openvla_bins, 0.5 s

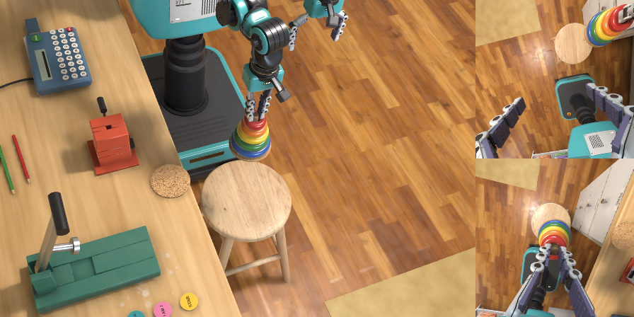R 45 -115 1387, -9 56 82, -93 25 -27, 16. L 194 -300 1444, -9 56 82, -93 25 -27, 116. Camera 1964, 9 -56 -82

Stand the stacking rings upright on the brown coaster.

62 143 71 128 128 128 0 128 128 128 128 128 128 255
